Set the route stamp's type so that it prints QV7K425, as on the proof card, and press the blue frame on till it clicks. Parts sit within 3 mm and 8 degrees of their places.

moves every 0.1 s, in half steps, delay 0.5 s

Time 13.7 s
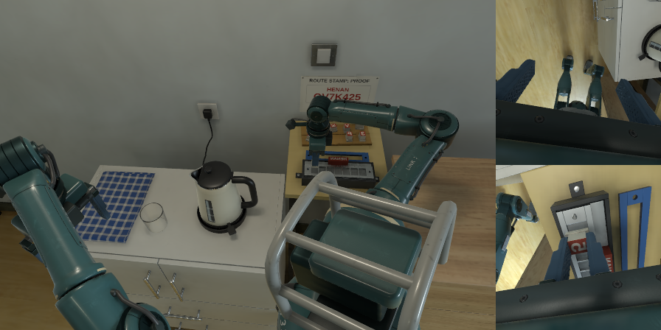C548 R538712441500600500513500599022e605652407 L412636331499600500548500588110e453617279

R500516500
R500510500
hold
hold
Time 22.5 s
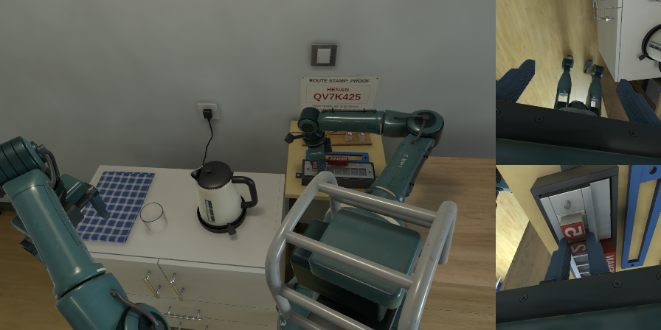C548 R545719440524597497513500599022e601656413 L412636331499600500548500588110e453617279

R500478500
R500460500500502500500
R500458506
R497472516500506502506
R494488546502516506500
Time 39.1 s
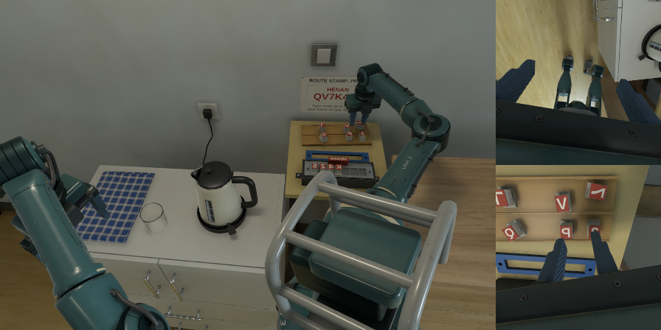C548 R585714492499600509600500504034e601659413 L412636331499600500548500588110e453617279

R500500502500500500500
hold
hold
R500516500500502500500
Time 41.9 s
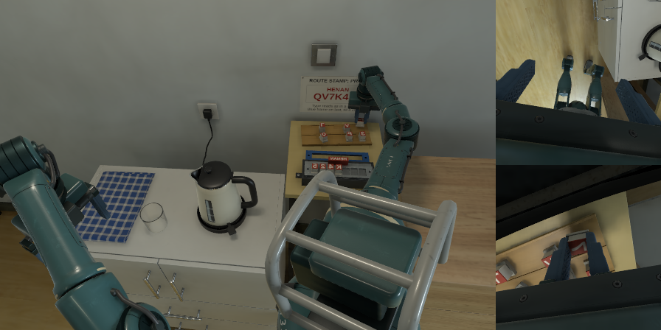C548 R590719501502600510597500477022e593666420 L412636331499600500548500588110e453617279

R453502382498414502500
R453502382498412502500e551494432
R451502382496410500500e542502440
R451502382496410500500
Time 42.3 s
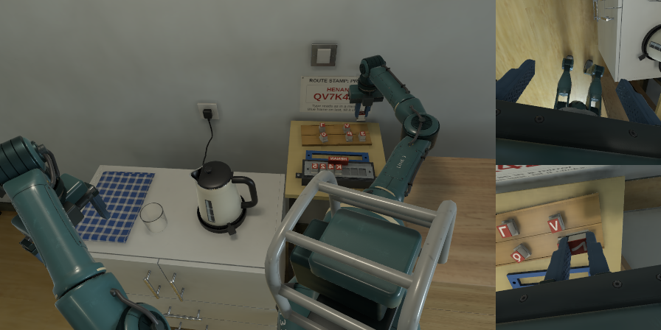C548 R585708489500599511600499510022e606656409 L412636331499600500548500588110e453617279

R452506386498414500500
R456512392498418502500
R465514417498436502500
R478514447498460502500
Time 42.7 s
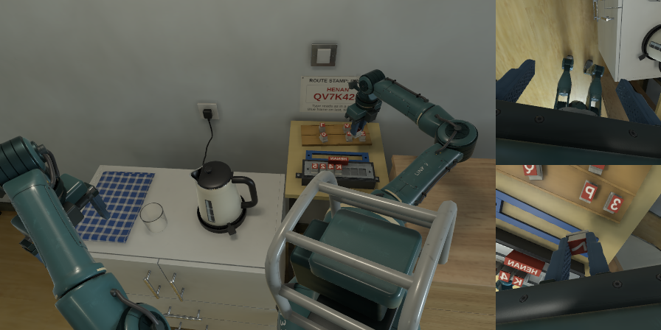C548 R575708465494599509576499566022e617653394 L412636331499600500548500588110e453617279

R489510478498480500500
R496504494
hold
hold
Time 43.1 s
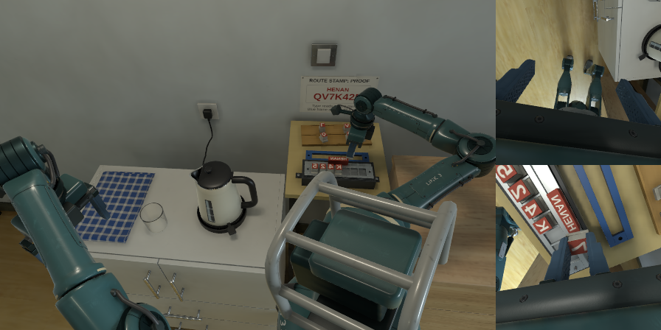C548 R566710442491600503525499597022e622654384 L412636331499600500548500588110e453617279

R498510500
R496522498
R498528498
R500524500
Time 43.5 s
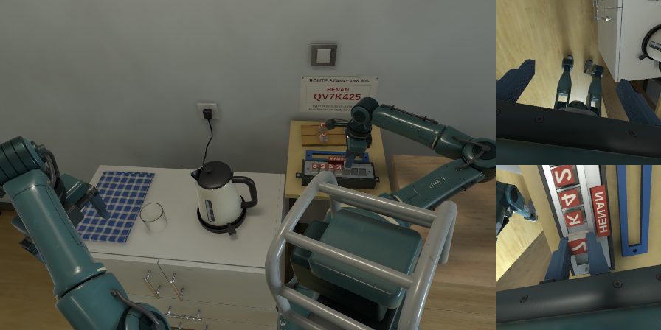C548 R564711437490600501512500599022e623655384 L412636331499600500548500588110e453617279

R500518500
R500516500
R500516500
R500516500
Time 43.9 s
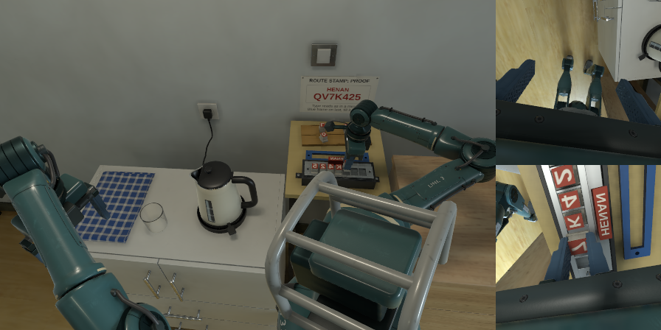C548 R564715437491600501512500599022e622655384 L412636331499600500548500588110e453617279

R500510500
hold
hold
hold
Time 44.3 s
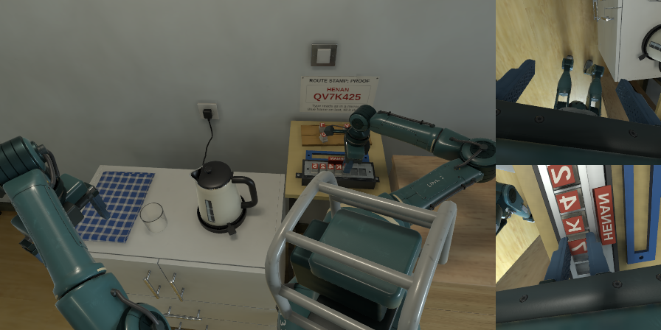C548 R564719437490600501512500599022e622656384 L412636331499600500548500588110e453617279

R500504500498500500510
R500504500500500500506
hold
hold
hold
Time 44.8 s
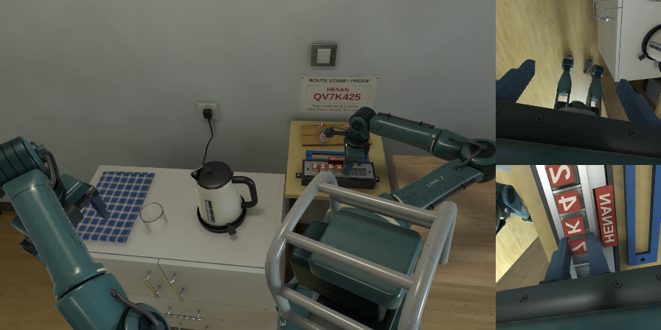C548 R564719437490600502512500599022e622656384 L412636331499600500548500588110e453617279

hold
R500478500
R500460502e502504498
R502460506e500500500
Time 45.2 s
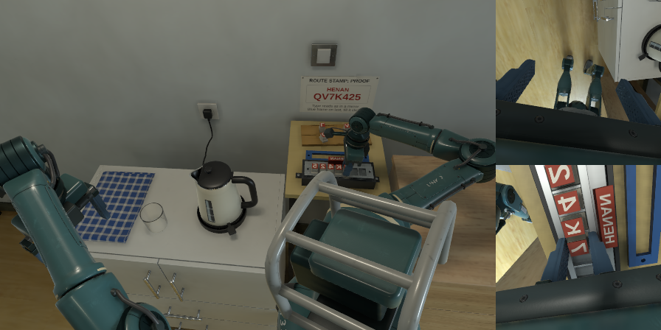C548 R564720437490600502512499599028e622656384 L412636331499600500548500588110e453617279

R503472516498500500506e496500510
R508486544498496498500
R515496577500494496500
R522502601500492494500
R524502611498492492500
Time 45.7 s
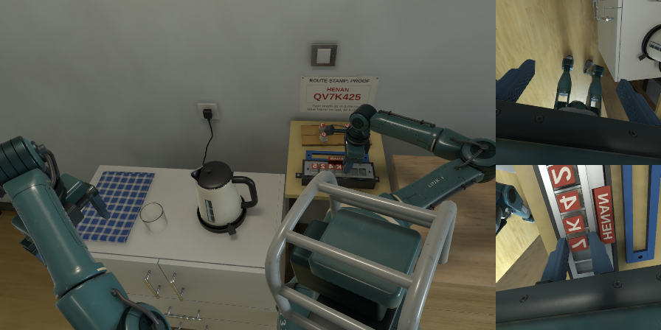C548 R564715437490600502512499599028e623656384 L412636331499600500548500588110e453617279

R524500613500492492500
R523502615500490492500
R525504615502490492500
R523510615502492494500
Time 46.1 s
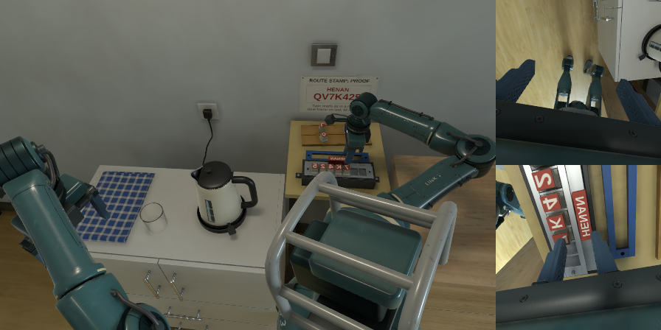C548 R566712449492600501510500600034e618656393 L412636331499600500548500588110e453617279

R524518609502492494500
R520528599502492496500
R515530573500494498500
R510526542
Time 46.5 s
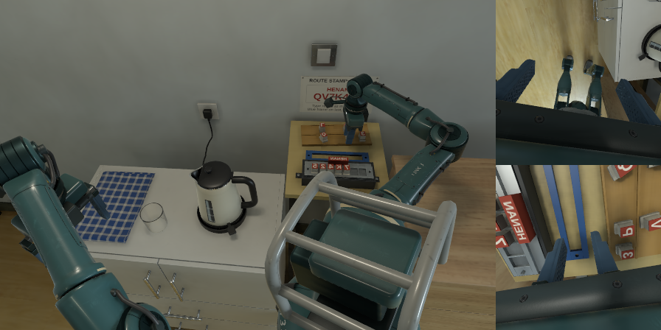C548 R571712473497600499503501600034e607661409 L412636331499600500548500588110e453617279

R505512520502498498500
hold
R500500502
hold
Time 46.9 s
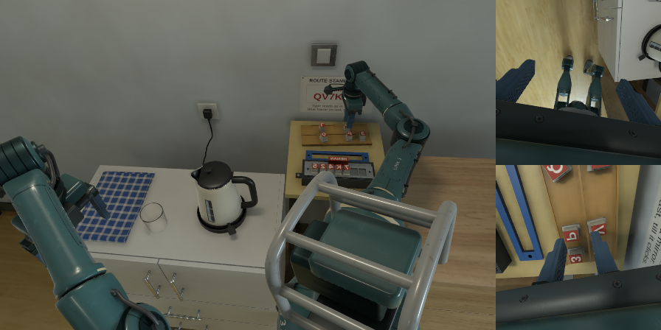C548 R576716494499600500497500600034e590671422 L412636331499600500548500588110e453617279

hold
R500514500
R500530500
R502538500
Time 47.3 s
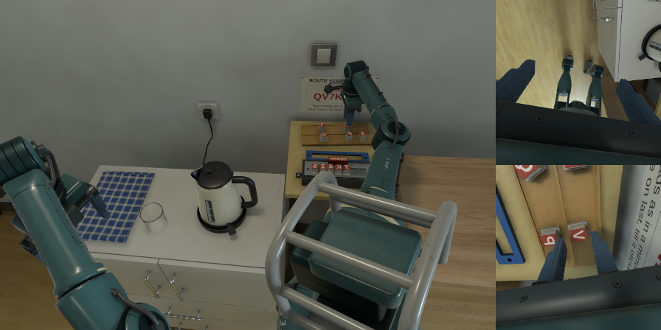C548 R577719498500600500496500600034e587673424 L412636331499600500548500588110e453617279

R502536500
R500524500
R498514500500498500500
hold
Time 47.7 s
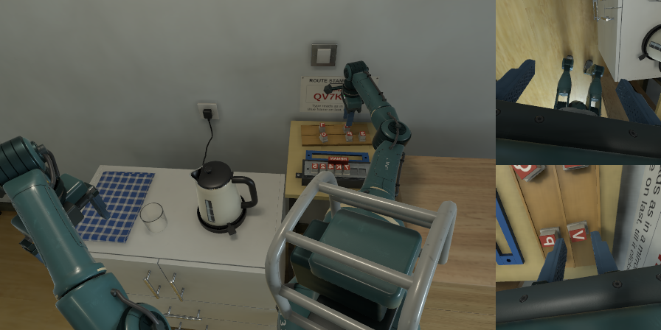C548 R577721498500600500496500600034e588672424 L412636331499600500548500588110e453617279

R500502500
hold
R500500500500500500466
hold
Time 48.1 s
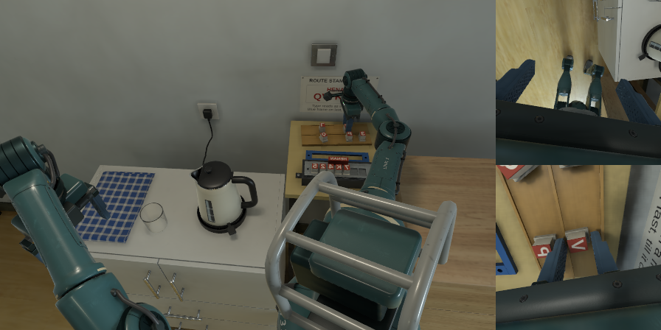C548 R577727498500600500496500600034e588673424 L412636331499600500548500588110e453617279

hold
hold
hold
hold
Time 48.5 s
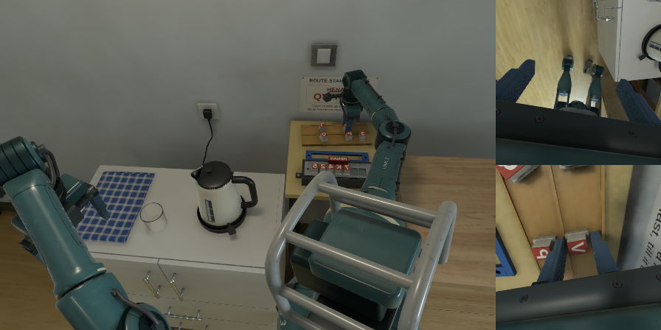C548 R577728498500600500495500600030e588673424 L412636331499600500548500588110e453617279

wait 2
R500470500
R500438498
R500420490500502500500
R497422476
R496440450502504500500
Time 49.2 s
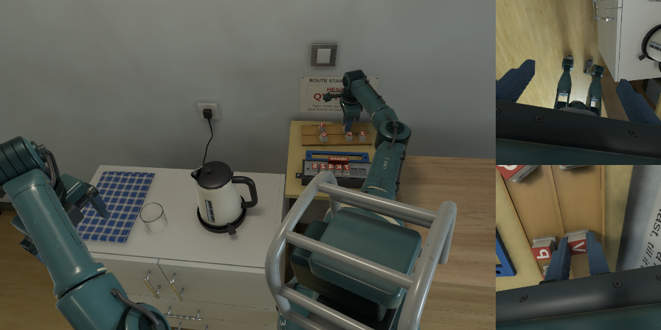C548 R577728498500600500495500600022e588673424 L412636331499600500548500588110e453617279

R493462422500506500500e582454443
R492484398498510502500e587456431
R488498389498510502500e579466427
R489504385498510502500
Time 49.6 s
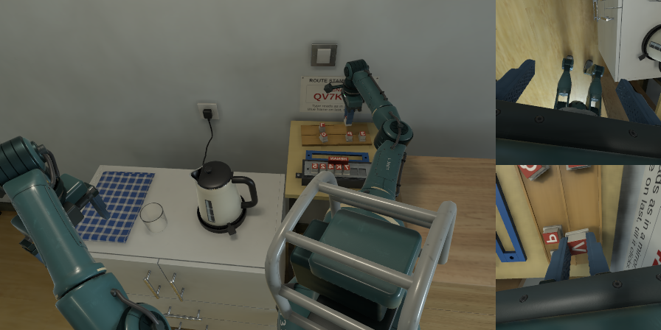C548 R576713496500600500496500600022e590671423 L411636331499600500548500588110e453617279

R489502385498508502500
R489502385498510502500
R488502387498510502500
R488508389498508500500
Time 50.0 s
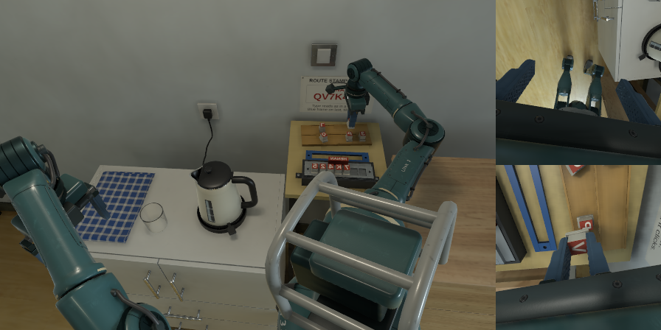C548 R575708477501600501501499600022e607661409 L412636331499600500548500588110e453617279

R490512398498508500500
R493514426498506502500
R496512456498504502500
R497510482
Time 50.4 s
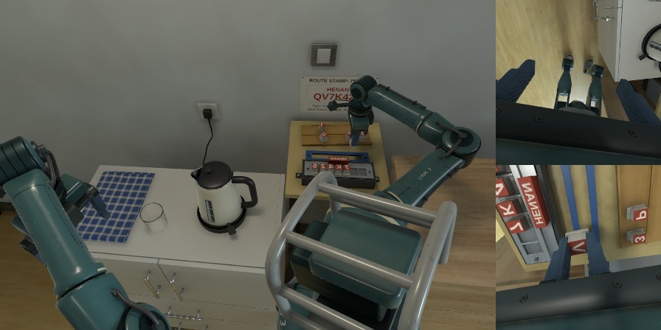C548 R572708453500600501508499600022e618657393 L412636331499600500548500588110e453617279

R498504494
hold
hold
R500512500
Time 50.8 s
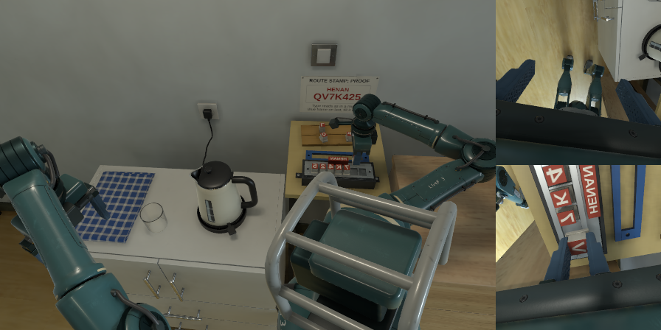C548 R571711437500600500512500599022e623655383 L412636331499600500548500588110e453617279

R500524500
R500526500
R500522500
R500518500
R500516500
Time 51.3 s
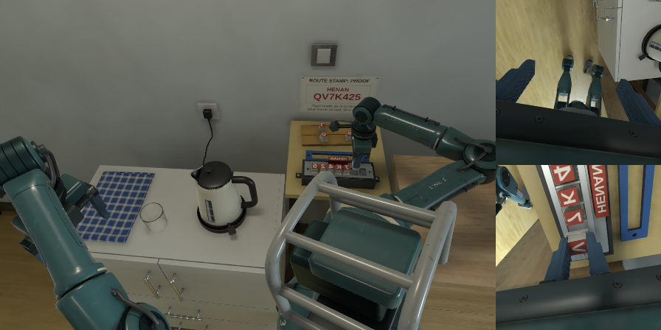C548 R571711436500600500513500599022e623655383 L412636331499600500548500588110e453617279

R500516500
R500516500e502510502
R500510500
R500504500
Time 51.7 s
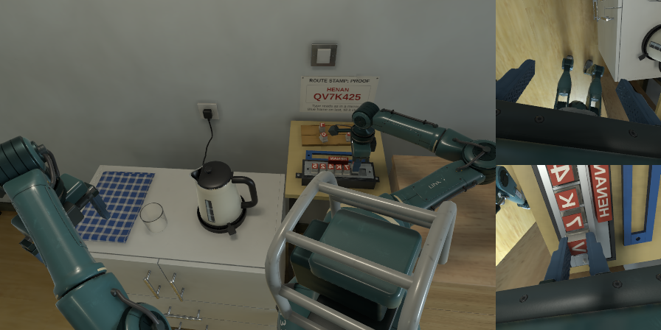C548 R571717436500600500512500599022e623656383 L412636331499600500548500588110e453617279

hold
hold
R500504500500500500510
R500502500500500500506
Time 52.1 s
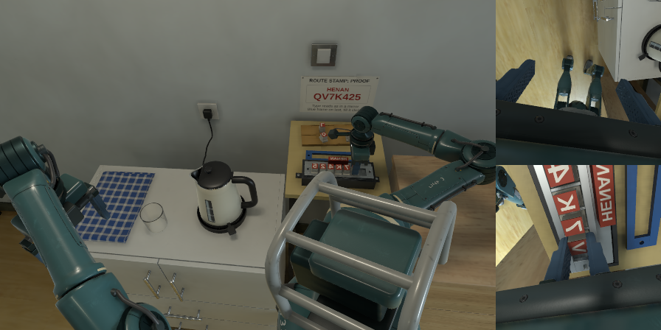C548 R571720436500600500512500599022e623657383 L412636331499600500548500588110e453617279

R500502500
hold
hold
hold
R500478500
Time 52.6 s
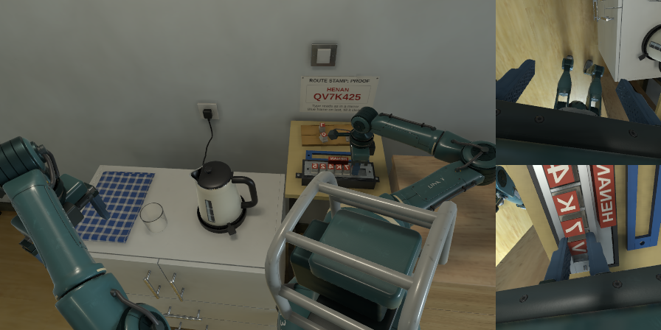C548 R571720436500600500513500599029e623657384 L412636331499600500548500588110e453617279

R500458502
R498458506500498500500
R493472518500496500506
R482488547500488500500
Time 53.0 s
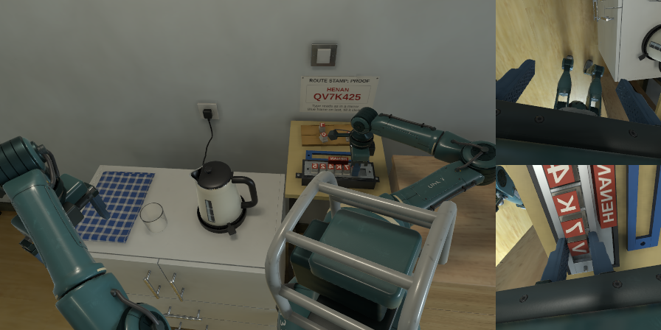C548 R571720436500600500513500599028e623657383 L412636331499600500548500588110e453617279

R473496581500478500500
R464502605500472500500
R459502614500470500500
R459506618500468500500
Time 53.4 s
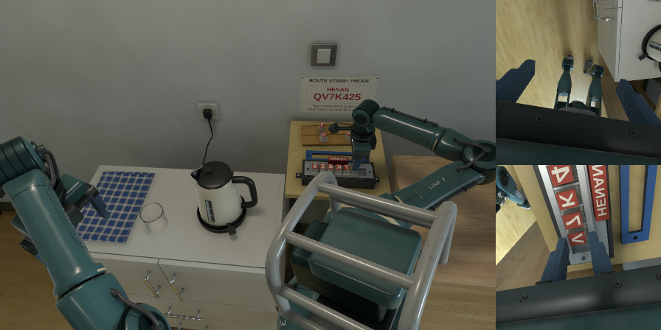C548 R570713438500600500511500599029e623656384 L412636331499600500548500588110e453617279

R459510620500466500500
R459520616502468500500
R462530607502472498500
R473530575502480498500
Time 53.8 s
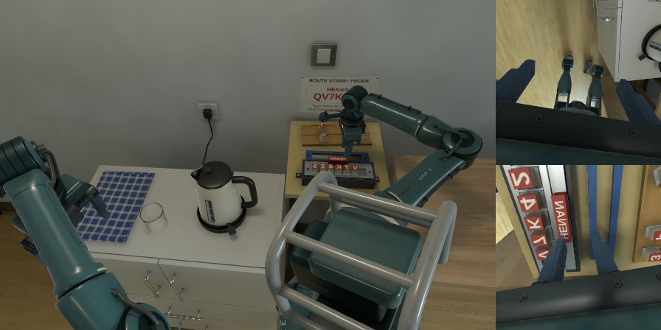C548 R563712458500600500493500600034e613659401 L412636331499600500548500588110e453617279

R484524543502488500500
R497510520
R500504506502498500500
hold
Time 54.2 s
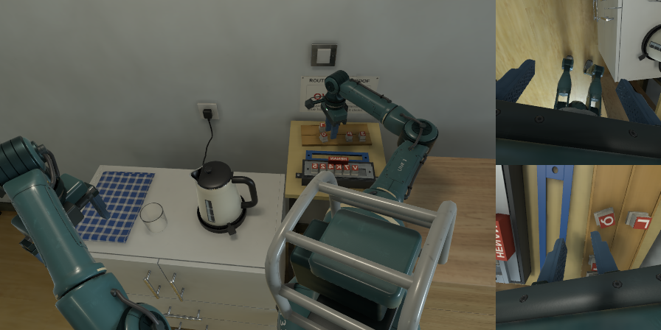C548 R555716481500600499471501596034e595668419 L412636331499600500548500588110e453617279

R500500500
R500502500
R500514500
R500528500
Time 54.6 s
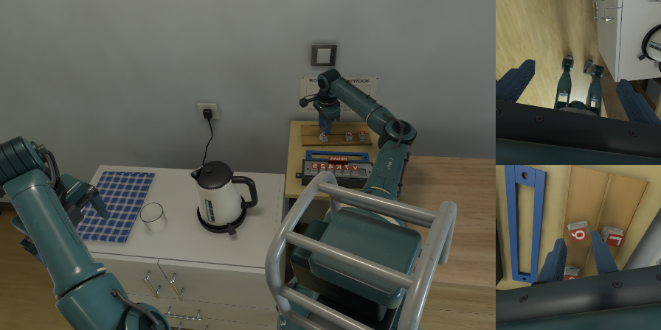C548 R553719487500600500466500594034e590671422 L412636331499600500548500588110e453617279

R500536500
R500536500
R500526500
R500514500
hold
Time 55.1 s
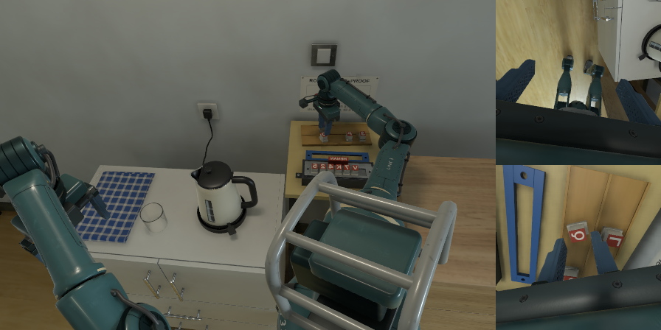C548 R553721487500600500465500594034e590671422 L412636331499600500548500588110e453617279

hold
R500500500500500500466
hold
hold
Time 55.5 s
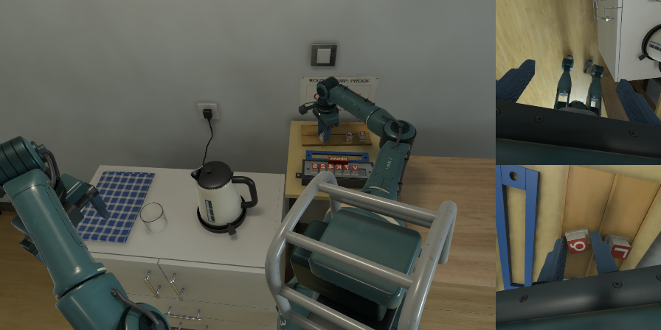C548 R553727487500600500466500594034e590671422 L412636331499600500548500588110e453617279

hold
hold
hold
R500470500
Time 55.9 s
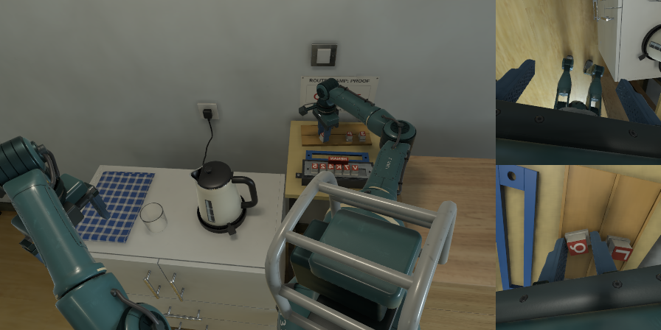C548 R553728487500600500466500594023e591671422 L412636331499600500548500588110e453617279

R500438498
R506420488500502500500
R513422474500506500500
R526440445500516500500e553476464
R539462413500524500500e580462439
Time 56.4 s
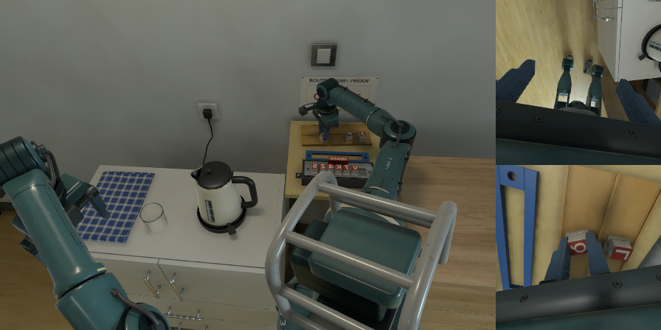C548 R553727487500600500466500594022e590671422 L412636331499600500548500588110e453617279

R550484392500528500500e591458422
R555496384498530500500e588462409
R555502382498532502500e580472403
R555504384498532502500
